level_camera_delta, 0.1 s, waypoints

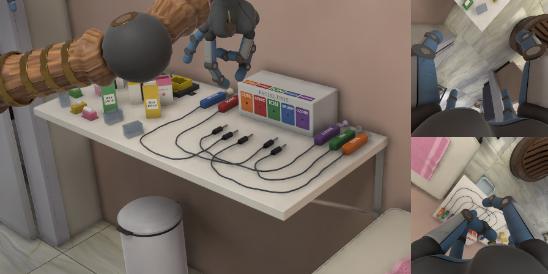R 17 559 1398, 0 100 1, -71 0 70, 85, tips 0 34 121, 22 0 179, 0 139 161, -22 0 179. L -708 538 2119, 0 100 0, 72 0 -69, 195, tips 0 110 179, 110 0 179, 0 -110 179, -110 0 179. Base. Camera 1783, -3 45 89, 100 7 0

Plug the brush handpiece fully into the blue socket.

R495534564510526500501t500500500i501500500m500501499r500500500 L501501502 B500500500
